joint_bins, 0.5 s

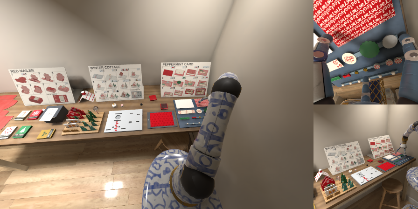R joints 29 51 -12 74 17 60 105, 527 -307 47, 1 10 -99, -87 -49 -6, 142, tips 0 -82 147, 71 41 146, -71 41 147. Torso joints 505. Base. Head -5 49. Camera 18 144 726, 65 -6 -76, -9 -100 0

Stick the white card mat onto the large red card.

118 122 133 133 122 127 116 220 128 137 129 118 122 129 137 122 129 128 128 128 128 128 128
